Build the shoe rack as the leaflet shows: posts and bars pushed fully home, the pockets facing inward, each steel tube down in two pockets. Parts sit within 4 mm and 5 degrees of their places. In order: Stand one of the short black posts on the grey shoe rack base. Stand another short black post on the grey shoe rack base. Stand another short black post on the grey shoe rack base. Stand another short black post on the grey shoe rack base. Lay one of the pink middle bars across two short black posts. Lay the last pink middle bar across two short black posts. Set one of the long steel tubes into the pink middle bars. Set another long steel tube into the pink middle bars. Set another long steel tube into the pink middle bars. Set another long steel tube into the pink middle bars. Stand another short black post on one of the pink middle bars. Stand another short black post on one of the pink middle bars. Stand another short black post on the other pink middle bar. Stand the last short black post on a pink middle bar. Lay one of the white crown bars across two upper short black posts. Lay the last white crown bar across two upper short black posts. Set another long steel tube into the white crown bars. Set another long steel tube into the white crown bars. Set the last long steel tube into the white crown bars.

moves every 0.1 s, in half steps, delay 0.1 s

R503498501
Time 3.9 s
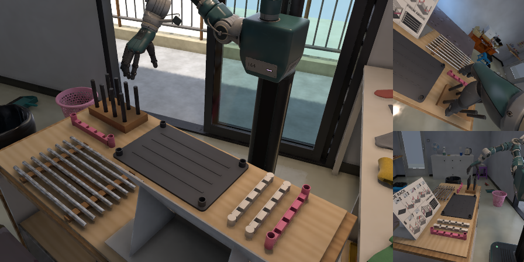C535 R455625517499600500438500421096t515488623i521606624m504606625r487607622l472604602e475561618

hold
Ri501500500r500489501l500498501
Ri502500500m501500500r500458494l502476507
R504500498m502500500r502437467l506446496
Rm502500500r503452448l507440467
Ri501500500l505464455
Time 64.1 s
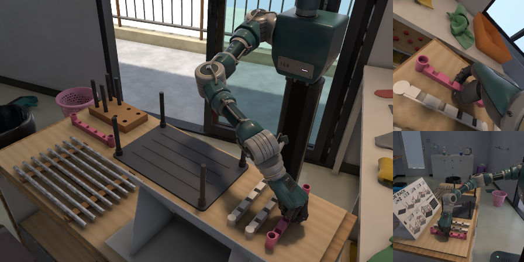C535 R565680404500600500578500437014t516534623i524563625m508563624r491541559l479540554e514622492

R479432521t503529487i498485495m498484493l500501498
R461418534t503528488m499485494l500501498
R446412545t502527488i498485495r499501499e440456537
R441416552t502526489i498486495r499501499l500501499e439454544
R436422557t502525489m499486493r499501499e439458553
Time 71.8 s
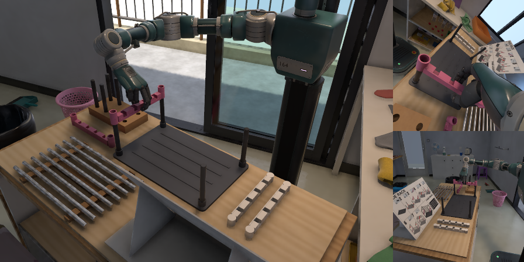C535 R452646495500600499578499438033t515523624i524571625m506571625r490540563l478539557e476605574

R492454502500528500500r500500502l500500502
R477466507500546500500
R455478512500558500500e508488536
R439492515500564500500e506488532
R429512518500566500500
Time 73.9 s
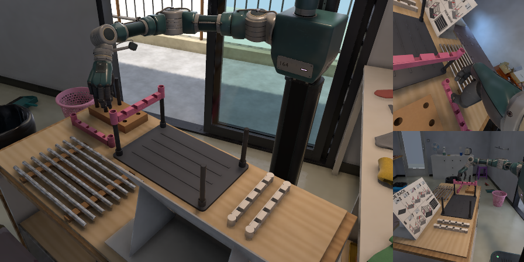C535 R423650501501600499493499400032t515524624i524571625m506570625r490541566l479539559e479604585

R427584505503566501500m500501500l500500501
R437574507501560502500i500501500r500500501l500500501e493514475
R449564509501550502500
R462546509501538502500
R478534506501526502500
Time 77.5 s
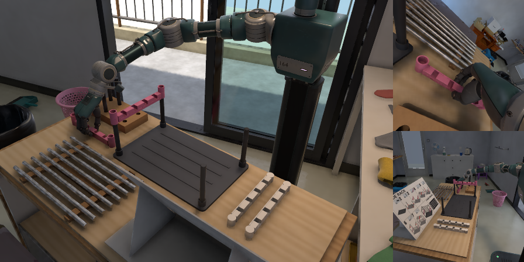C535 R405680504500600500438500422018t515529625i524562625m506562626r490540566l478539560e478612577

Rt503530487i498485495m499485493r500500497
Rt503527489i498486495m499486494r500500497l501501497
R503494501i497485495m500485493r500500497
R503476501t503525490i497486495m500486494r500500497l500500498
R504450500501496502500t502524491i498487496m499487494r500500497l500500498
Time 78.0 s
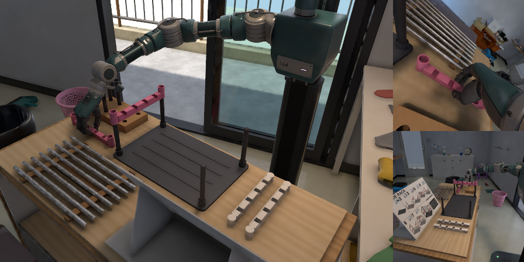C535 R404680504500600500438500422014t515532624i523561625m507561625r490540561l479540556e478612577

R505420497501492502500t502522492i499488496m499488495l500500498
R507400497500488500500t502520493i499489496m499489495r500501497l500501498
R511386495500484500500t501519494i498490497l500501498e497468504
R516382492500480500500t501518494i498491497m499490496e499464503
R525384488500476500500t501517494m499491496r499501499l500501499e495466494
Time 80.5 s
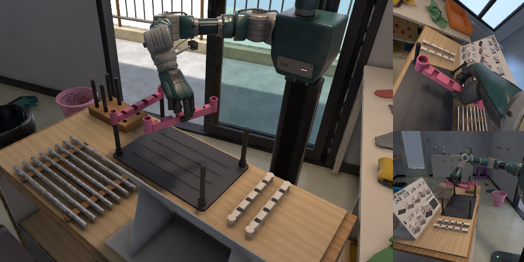C535 R493632454499600500554501416014t515531624i524561625m507561625r490543556l478542551e475600554

R604510445500468500500t502522492
R600514449500470500500
R592516455500472500500
R572514464499478498500
R553508475499484498500e515502457
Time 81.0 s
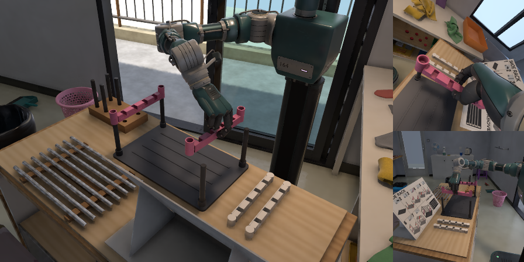C535 R518636441499600501574501433014t515531624i524561625m507561625r490543556l478542551e479602534

R532504487498492501500
R517502494498496501500
R508502498
hold
hold
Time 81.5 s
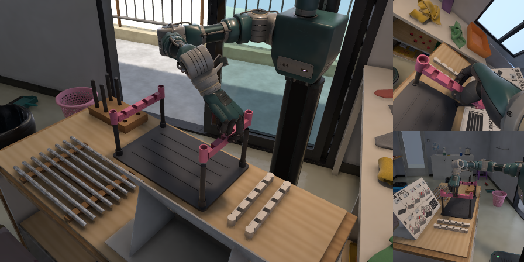C535 R523637438499600500578501437014t515531624i524561625m507561625r490543556l478542551e481602528

hold
hold
hold
R503500501
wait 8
R502506499
R503514496498498501500
R504516498
R502512499
R503510501
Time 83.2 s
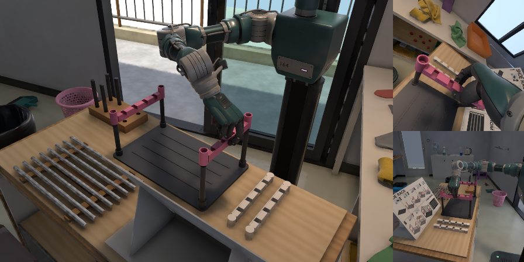C535 R523640438499600499578500438014t515531624i524561625m507561625r490543556l478542551e481604528

R503510501
R503510501
R503510501
hold
hold
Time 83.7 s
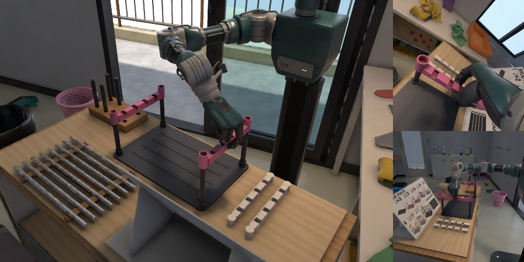C535 R523643438499600499579500438014t515531624i524561625m507561625r490543556l478542551e481605528

hold
hold
R503504501i499490497m499488494
R502510499500502500500
R503514501
R503512501
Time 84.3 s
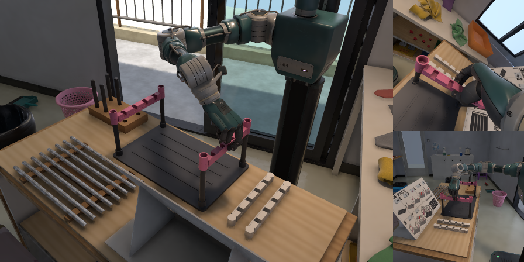C535 R523645438499600499578500438014t515531624i524561625m507560625r490543556l478542551e481606528

R503510501
R502508499t502521493i498491497m499489495
hold
R504502500
hold
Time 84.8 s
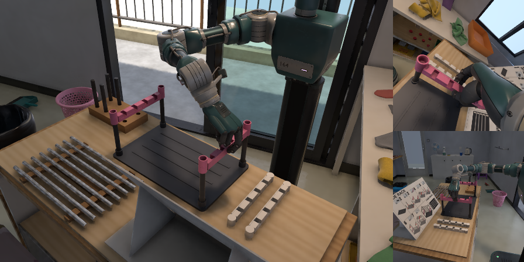C535 R523646438499600499578500437014t515531624i524561625m507561625r490543556l478542551e481607529

hold
R503504501t502515495i499493498m499492496
Rt501505499i500498500m500497499
Rt500499500i500501500m500501500
Rt500499500i500501500m500501500
Rt500499500i500502500m500502500
Rt500498500i500503500m500502500
Rt500495500i500506500m500507500r500499501l500499501
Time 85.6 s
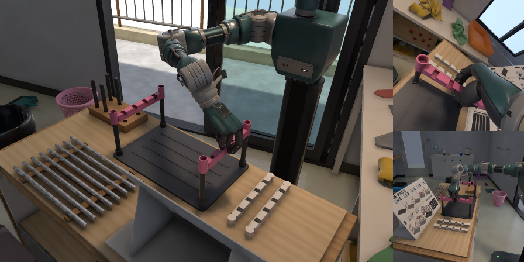C535 R523647438499600499578500437019t515529624i524563625m507563625r490543556l478542551e481607528

R503498501t500493500i500507500m500508500r500500503l500500503
Rt500495500r500498506l500499503
Rt500498500i500503500r500499503l501498506
Rr500497504
Rr500498503l500500503
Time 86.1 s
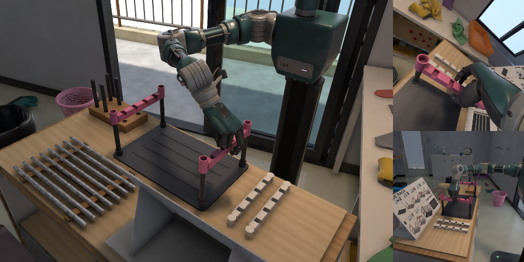C535 R523647438499600499578500437033t515522624i524570625m507571625r490541561l478540555e481607529

R503496501r500499503l500500502
R503478501r500500502
R500458500500502500500
R495450498499510498500r500501501
R482454495497522499500r500501501e492472517
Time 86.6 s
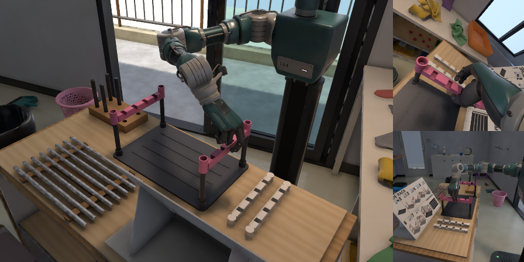C535 R523643438499600499578500437034t515522624i524571625m507571625r490539565l478539559e481606528

R460466494496530500500
R440476495494534501500
R424498498496536500500
R418516499494538501500
R421538497494538501500
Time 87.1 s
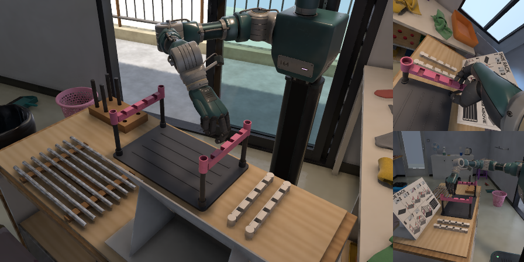C535 R511636436499600496560497420034t515522624i524571625m507571625r490540566l478539559e479601535

R429552494494536501500
R438560481494536501500
R448564469493536499500e501518497
R463560458493534499500e505518482
R473550455494532501500
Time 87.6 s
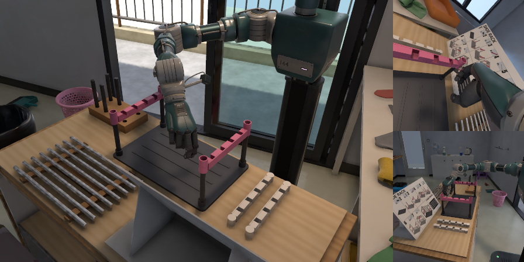C535 R492649433498600491531492405034t515522624i524571625m507571625r490540566l478539559e478606541

R485538463496526502500
R493524475496518502500
R500512487
R503504496498504501500
hold
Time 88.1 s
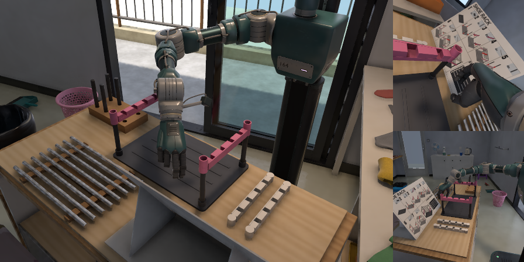C535 R487658425496599488512489401034t515522624i524571625m507571625r490540566l478539559e479609536

R503498501
B500499500
B502494500
B506486500
B512476500
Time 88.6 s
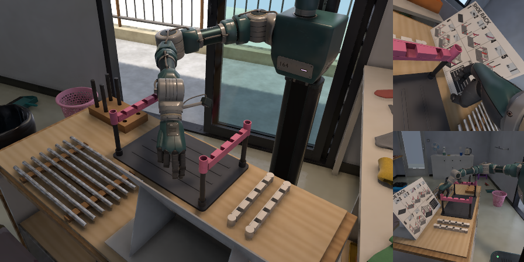C535 R487658425496599488511488401034t515522624i524571625m507571625r490540566l478539559e478609536

B517467500
B520458500
B523452500
R504498503 B525448500
B526446500
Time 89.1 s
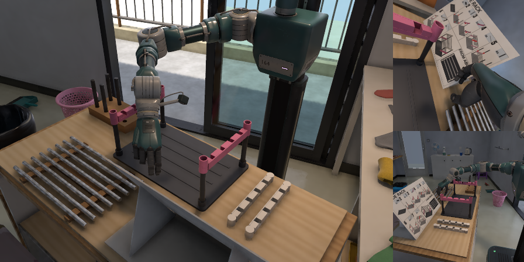C535 R468658429496599488511488401034t515522624i524571625m507571625r490540566l478539559e460610540

B526446500
B525448500
B523453500
B519459500
B516466500
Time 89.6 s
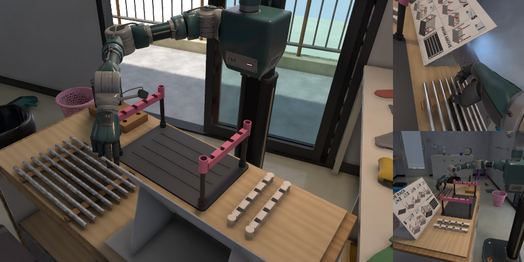C535 R439658435496599488511488401034t515522624i524571625m507571625r490540566l478539559e431609547

B512475500
B508485500
hold
hold
hold
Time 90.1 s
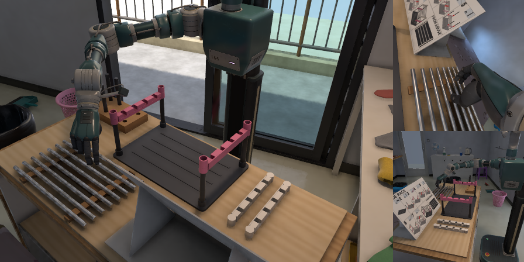C535 R426658438496599488511488401034t515522624i524571625m507571625r490540566l478539559e418609549

hold
hold
hold
hold
hold
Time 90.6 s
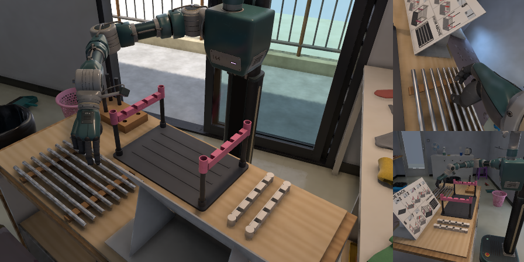C535 R427658438496599488511488401034t515522624i524571625m507571625r490540566l478539559e419609549

R489504496498508501500t500501500i499499500m500499500
R475510490497518499500t500505500i499495500m500495500
R460518486496528500500t500505500i500495500
R453522480496534500500t500505500i500495500m500495500
R447524481494536501500t500501500i500499500m500499500
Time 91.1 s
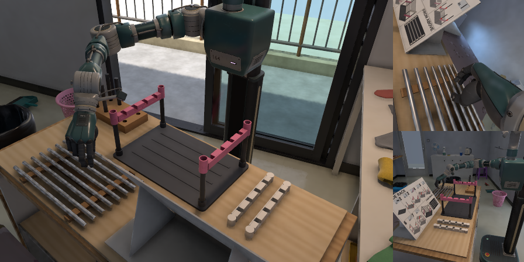C535 R422660436495599487500487401026t515526624i523567625m507567625r490540566l478539559e419610549

R446522479493536499500t501508498i499496499m500496499r500500499l501500499
R447522481493536499500t500502500i500499500m500498500r499500500l501500500
R448522478494538501500t500505499i500497499m500498499
R448522478494538501500t501510497i500494498m499495498r500500498l500500498
R446524479494536501500t500498501i500500501m500501501r500500501l500500501
